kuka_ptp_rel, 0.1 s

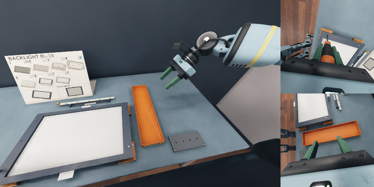R joints 140 53 -115 97 -41 60 119, 516 -195 215, 1 64 -77, 100 0 1, 62. L joints 125 98 -82 125 100 -106 121, 314 475 195, 1 -1 -100, 100 7 1, 29. Torso joints 429. Base. Head -10 45. Camera 182 -15 492, 70 -13 -70, -18 -98 0

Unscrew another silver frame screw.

L: PTP_REL {A1 -0.03, A2 -0.01, A3 0.56, A4 0.08, A5 0.14, A6 -0.38, A7 -4.88}
L: GRIP(0.0)
